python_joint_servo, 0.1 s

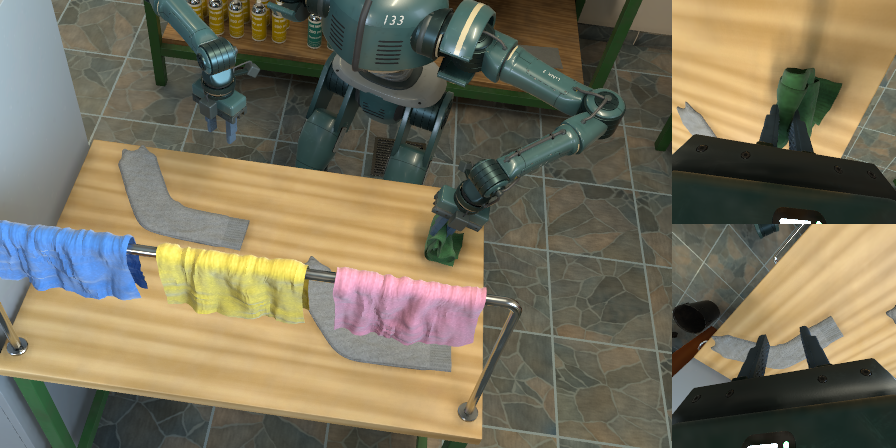R joints 103 44 -93 104 -79 93 -110, 447 -178 974, 0 0 -100, 17 99 0, 44. L joints 73 84 -81 118 98 -72 45, 374 328 865, 7 -29 -95, -24 92 -30, 14. Torso joints 331. Base. Camera 1440 508 2210, -57 -23 -79, -45 89 7
right.servo_j([1.806, 0.763, -1.629, 1.816, -1.380, 1.628, -1.921])
right.gripper.move(0.044)
left.servo_j([1.278, 1.472, -1.406, 2.052, 1.704, -1.251, 0.791])
left.gripper.move(0.014)
torso.move(0.331)
base.move(0.000, 0.000, 0.000)

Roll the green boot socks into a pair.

left.servo_j([1.242, 1.557, -1.411, 2.013, 1.852, -1.144, 0.650])
left.gripper.move(0.011)
